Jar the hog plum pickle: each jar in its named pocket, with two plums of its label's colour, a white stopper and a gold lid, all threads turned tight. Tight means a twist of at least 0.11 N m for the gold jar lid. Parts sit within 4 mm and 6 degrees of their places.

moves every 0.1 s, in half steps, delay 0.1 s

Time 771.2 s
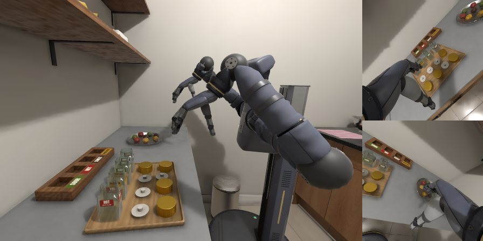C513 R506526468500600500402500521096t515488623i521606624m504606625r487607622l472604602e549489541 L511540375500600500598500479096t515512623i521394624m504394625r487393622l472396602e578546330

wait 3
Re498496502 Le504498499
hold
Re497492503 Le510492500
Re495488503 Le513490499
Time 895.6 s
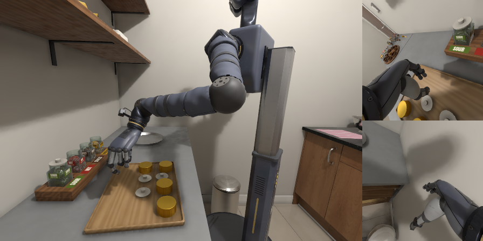C513 R560547595500600500423500564096t515488623i521606624m504606625r487607622l472604602e654468580 L455577377500600500551500586028t515475625i524432626m507432626r490460566l479460559e535510353

L562546495
L544542497
L525536499
L510522500
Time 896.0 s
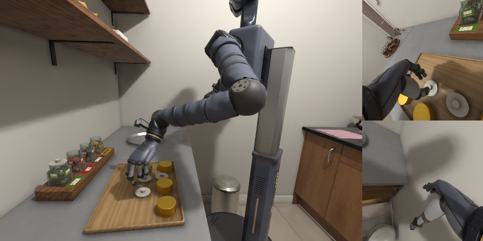C513 R561547595500600500423500564096t515488623i521606624m504606625r487607622l472604602e654467580 L467586376500600500551500586028t515475625i524432626m507432626r490460566l478461560e543512354

hold
hold
hold
L500506500
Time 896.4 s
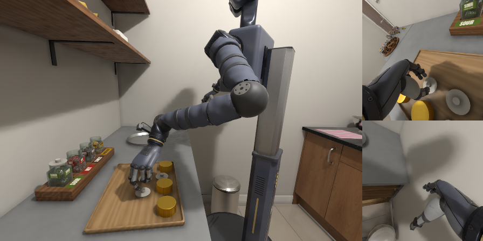C513 R560547595500600500423500564096t515488623i521606624m504606625r487607622l472604602e654467580 L467588376500600500551500586028t515475625i524432626m507432626r490460566l478461560e543512354

L500512500
L502510500
hold
hold
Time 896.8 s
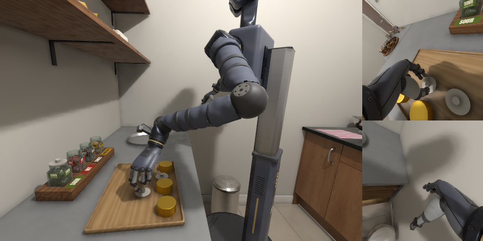C513 R560547595500600500423500564096t515488623i521606624m504606625r487607622l472604602e654467580 L468590376500600500551500586028t515475625i524432626m507432626r490460566l478461560e543513355

hold
L500512500t500494500i500507500m500506500e494500501
L498524500500502500500
L498522500i500507500m500506500
L500514500t500495500i500507500m500506500
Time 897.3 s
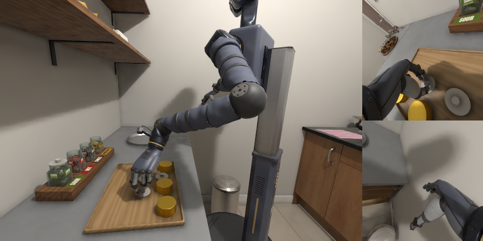C513 R560547595500600500423500564096t515488623i521606624m504606625r487607622l472604602e654467580 L468593376500600500552500586018t515470625i524438626m507437626r490460566l478461560e543514356

Lt500495500i500507500m500506500
Lt499500500i500507500m500506500
Lt500501499i499508499m500506499
Lt500493498i499503498m499503498r500500499l500500499
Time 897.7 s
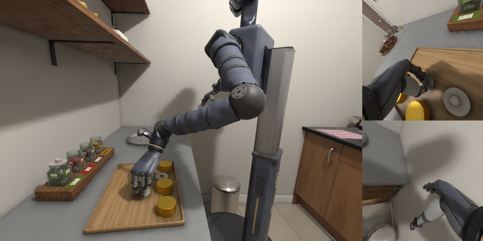C513 R561547595500600500423500564096t515488623i521606624m504606625r487607622l472604602e654467580 L468594376500600500552500586010t515469625i524445626m507442626r490460566l478461560e543514356

Lt501485496i499503498m499503498r500500497l501500498
Lt502480494i499503498m499504497l501500497
L500498500t502483495m500506497r500500497l501499497
L496480501i498506498m500508497r500500497
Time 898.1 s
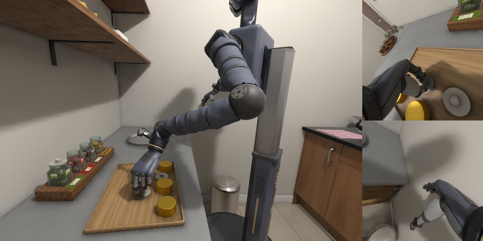C513 R560547595500600500423500564096t515488623i521606624m504606625r487607622l472604602e654467580 L468594376500600500552500586007t515465624i524445625m506442625r490460564l479461558e543514356

L489458504t501487496m500509496r500500497l501499497
L467444509r500500497e473486490
L447438519t500489497i499506498m499508497r500500497l500500498e450492493
L429440527t500491497i499504498m499507497r500499497l500500498e432502504
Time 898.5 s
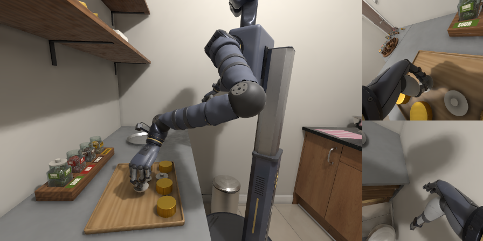C513 R561547595500600500423500564096t515488623i521606624m504606625r487607622l472604602e654467580 L463585377500600500552500586007t515465624i524445626m507442626r490460560l479460554e537512354

L418446529l500500498e424506510
L414454530m500506497r500499498l500499498e417506517
L412458530r500499498e415504523
L412462530e414502528
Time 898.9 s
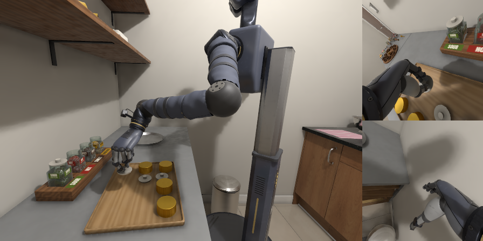C513 R560547595500600500423500564096t515488623i521606624m504606625r487607622l472604602e654467580 L446574384500600500552500586007t515466624i524445625m506442625r490459558l479460552e520513358

L409464531e413498532
L409468533t500490497r499499499l500499499e416498537
L409470533e419496542
L409474533
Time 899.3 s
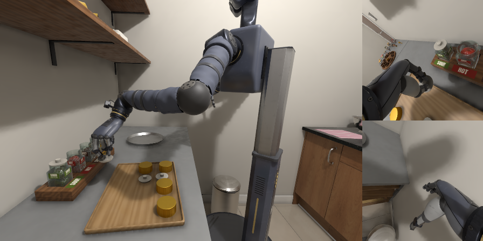C513 R560547595500600500423500564096t515488623i521606624m504606625r487607622l472604602e654467580 L426566391500600500552500586007t515466624i524445625m506442625r490458556l478459551e502512365

L407478533t500488496i499505499m500507497r500499500
L406482535t500486496m500508497
L409486533i499506498m500508496
L419494532
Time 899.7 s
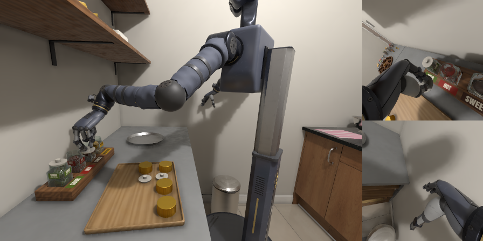C513 R560547595500600500423500564096t515488623i521606624m504606625r487607622l472604602e654467580 L406562398501600500551500586007t515465624i524446626m506442626r490457556l478458551e487513379

L433504526
L455516519t501486495i499505498
L473524511
L489518504
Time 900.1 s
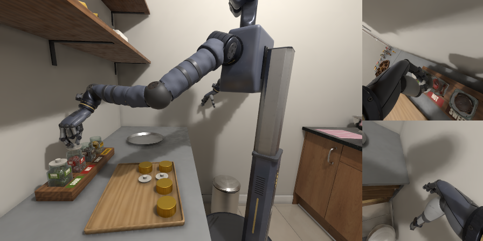C513 R560547595500600500423500564096t515488623i521606624m504606625r487607622l472604602e654467580 L393564403501600500551499586006t515465624i524446625m507442625r490457556l478458551e480514391

hold
hold
hold
L502508502
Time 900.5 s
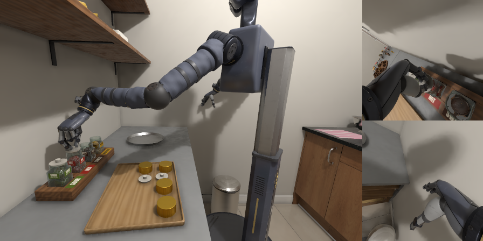C513 R560547595500600500423500564096t515488623i521606624m504606625r487607622l472604602e654467580 L392566403500600500552500586006t515465624i524446625m507442625r490457556l478458551e480514391

L501518504
L502518502
L502510500
hold
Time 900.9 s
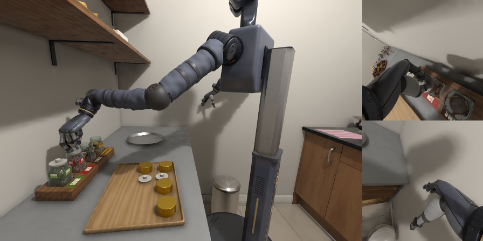C513 R560547595500600500423500564096t515488623i521606624m504606625r487607622l472604602e654467580 L393568403500600500552500586006t515465624i524446625m507442625r490457556l478458551e480515392

L500502500
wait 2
Lt501489497i499503499m499507497
L500502500t500496499i500501500m500502499
L500500500t500501500i500499500m500499500
